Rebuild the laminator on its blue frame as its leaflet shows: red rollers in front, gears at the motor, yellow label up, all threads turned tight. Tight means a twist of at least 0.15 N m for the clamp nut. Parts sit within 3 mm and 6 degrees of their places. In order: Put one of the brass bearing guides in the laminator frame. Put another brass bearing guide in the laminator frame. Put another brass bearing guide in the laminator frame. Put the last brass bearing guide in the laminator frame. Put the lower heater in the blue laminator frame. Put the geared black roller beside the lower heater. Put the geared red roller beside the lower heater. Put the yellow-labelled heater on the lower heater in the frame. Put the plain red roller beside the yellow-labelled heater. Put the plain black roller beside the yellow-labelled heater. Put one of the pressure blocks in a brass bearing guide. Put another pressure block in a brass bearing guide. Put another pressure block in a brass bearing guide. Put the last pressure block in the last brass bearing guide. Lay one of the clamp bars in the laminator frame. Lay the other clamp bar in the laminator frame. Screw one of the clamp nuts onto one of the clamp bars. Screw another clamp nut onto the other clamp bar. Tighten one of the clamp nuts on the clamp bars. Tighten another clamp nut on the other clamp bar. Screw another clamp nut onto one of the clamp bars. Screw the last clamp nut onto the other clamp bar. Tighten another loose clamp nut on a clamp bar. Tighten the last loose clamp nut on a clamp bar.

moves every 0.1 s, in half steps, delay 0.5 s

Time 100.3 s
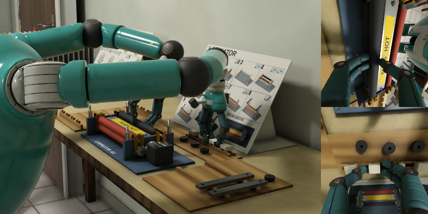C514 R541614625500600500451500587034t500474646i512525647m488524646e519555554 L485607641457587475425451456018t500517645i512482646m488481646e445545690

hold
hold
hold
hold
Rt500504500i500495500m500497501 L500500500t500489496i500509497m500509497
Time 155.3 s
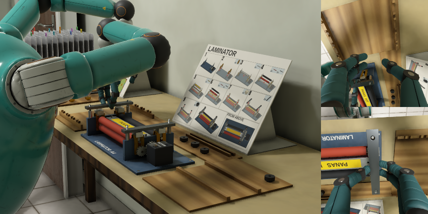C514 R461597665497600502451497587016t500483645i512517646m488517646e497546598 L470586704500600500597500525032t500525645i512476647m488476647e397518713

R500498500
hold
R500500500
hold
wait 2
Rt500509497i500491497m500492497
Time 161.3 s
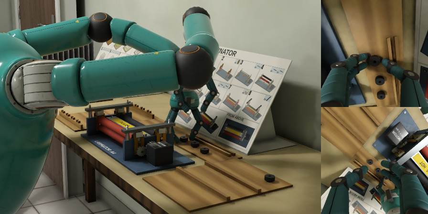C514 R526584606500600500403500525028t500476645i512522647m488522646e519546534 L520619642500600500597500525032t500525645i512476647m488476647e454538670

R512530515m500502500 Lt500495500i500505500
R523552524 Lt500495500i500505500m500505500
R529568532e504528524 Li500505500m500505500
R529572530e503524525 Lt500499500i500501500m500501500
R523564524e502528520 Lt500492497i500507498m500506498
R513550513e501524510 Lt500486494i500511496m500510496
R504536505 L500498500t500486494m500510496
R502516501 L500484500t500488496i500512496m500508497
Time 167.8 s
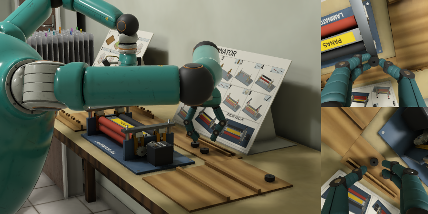C514 R533609613500600500403500525032t500475645i512524647m488524646e520557541 L475595674500600499481501598015t500517645i512483646m488486645e411513705

hold
hold
hold
Rt500504500i500495500m500495500
hold
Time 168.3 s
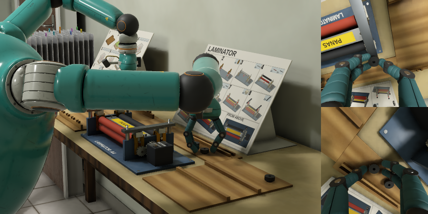C514 R533617613500600500403500525032t500475645i512524647m488524646e520561540 L475595674500600499481501598015t500517645i512483646m488486645e411513705

Rt500504500i500495500
Rt500504500i500495500m500495500
Rt500504500i500495500m500495500
Rt500504500
Rt500504499i500496499m500497499
Rt500510496i500492497m500493497
R500492500t500514494i500490496m500490496
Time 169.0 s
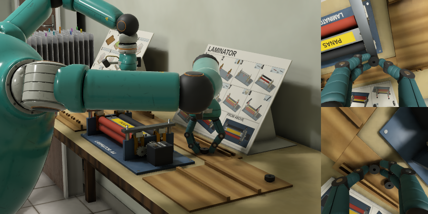C514 R533617613500600500403500525023t500479645i512519647m488519646e520561540 L475595674500600499481501598015t500517645i512483646m488486645e411513705

R499478502t500511496i500492497m500492497
R496460502500496500500m500490497
R492446502500488500500
R487444502500478500500i500495499
R483452501499464502500
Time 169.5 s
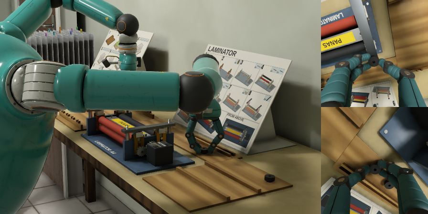C514 R533617613500600500403500525016t500482645i512514646m488516646e520561540 L475595674500600499481501598015t500517645i512483646m488486645e411513705

R477460502497456501500t500509497i500496499m500491497
R475464503498454499500t500508497e500478504
R475470503499452502500e499480502
R475472503499452502500t500507498i500497499m500492497
R472474504499454502500
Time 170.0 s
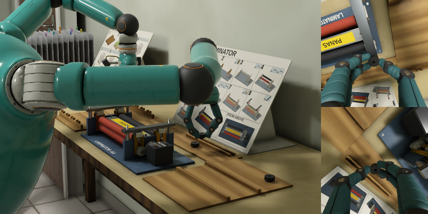C514 R531604613500600500401500513014t500483645i512513646m488517646e520556540 L475595674500600499481501598015t500517645i512483646m488486645e411513705

R472476504499454502500t500506498i500498499
R472478504499452502500
R472478504499452502500m500493498
R470476503500454500500t500506498i500499500e498478503
R469476504500454500500e496466502
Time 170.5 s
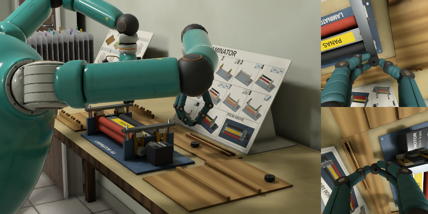C514 R524596614500600499405500468014t500483645i512513646m488517646e520551541 L475595674500600499481501598015t500517645i512483646m488486645e411513705

R470478503499454502500e497474505 Lt500493498i500510497
R467478503499454502500t500504499i500499500m500493498e497484512
R465482504499452502500t500503499i500501500m500494498
R460494504499452502500
R467510503499466502500t500503499m500495498
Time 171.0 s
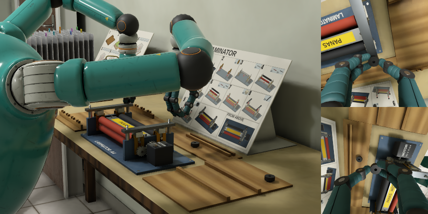C514 R516589615500600499428499430015t500483645i512513646m488517647e520548543 L475595674500600499481501598015t500517645i512483646m488486645e411513705

R483520501499484502500 Li500509497m500504499
R494520501 Lt500494498
hold
Rt500504499i500499500m500494498 Li500508497
Lm500503499
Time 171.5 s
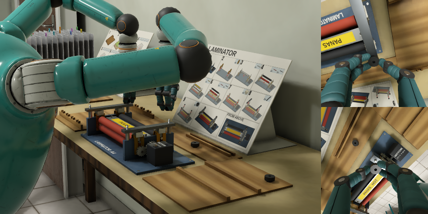C514 R507585616500600498465498406015t500483645i512514646m488517647e519544546 L475595674500600499481501598015t500517645i512483646m488486645e411513705

Ri500498499
Rt500505498
hold
Lm500504499
Ri500499500
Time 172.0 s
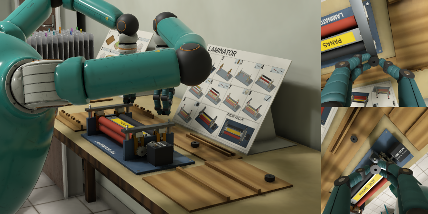C514 R506588616499600497468497405016t500483645i512515646m488517646e519546546 L475595674500600499481501598015t500517645i512483646m488486646e411513705

Rt500505498i500498500m500493498
Rt500506498
R503502499501500498500i500497499m500492497
R507502497
R509502496503500499500
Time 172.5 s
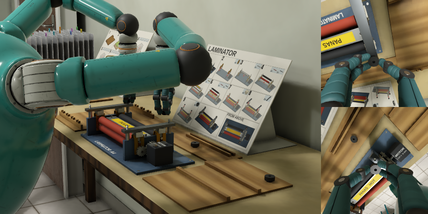C514 R506588616499600497468497405015t500483645i512514646m488517646e519546546 L475595674500600499481501598015t500517645i512483646m488485646e411513705

R511504497
R512504496
R510504495503500499500
R509504496
R506504499
